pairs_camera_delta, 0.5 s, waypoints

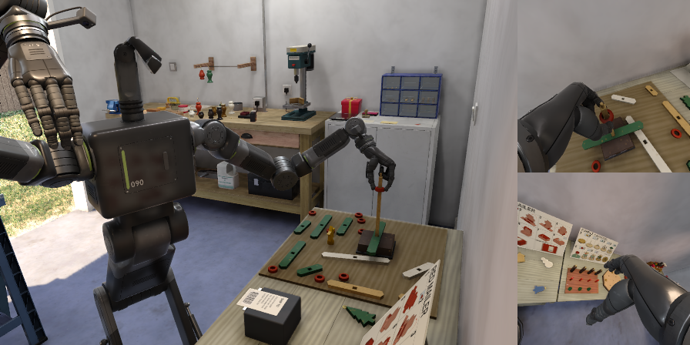R -303 -63 631, 4 94 33, 60 24 -76, 96, tips 15 -12 123, 21 106 124, 4 106 125, -13 107 122, -28 104 102. L 403 47 1338, -13 99 -8, -92 -9 39, 15, tips 15 -25 124, 15 -65 125, 7 -45 63, -10 -43 56, -22 -42 51. Base. Camera 739, -4 -94 -33

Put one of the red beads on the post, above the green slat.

R: position x=+0 y=+0 z=+0 | L: position x=+4 y=+107 z=+37 rotation rx=-0.1 ry=-0.1 rz=+0.2 grip=-14 thumb thumb_x=+2 thumb_y=-13 thumb_z=-3 index index_x=+2 index_y=+13 index_z=-4 middle middle_x=+0 middle_y=+0 middle_z=+0 ring ring_x=+0 ring_y=+0 ring_z=+0 little little_x=+0 little_y=+0 little_z=+0 | base forward=+0 left=+0 turn_left=+0.0
